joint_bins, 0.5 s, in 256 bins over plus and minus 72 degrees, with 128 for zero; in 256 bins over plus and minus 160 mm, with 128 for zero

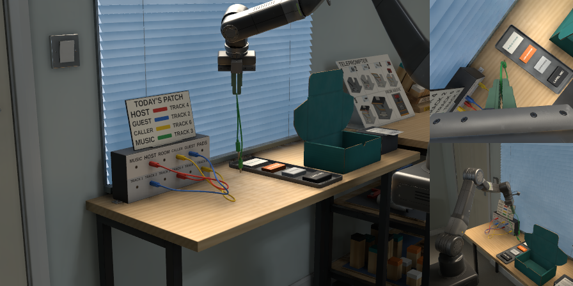R joints -29 46 63 -20 67 80, 676 187 284, 24 -23 -94, -69 -72 0, 3. Torso joints 438. Base. Camera -649 1479 552, 72 -65 -23, -67 -74 -1

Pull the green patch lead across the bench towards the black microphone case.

123 123 167 122 97 141 0 128 128 128 128
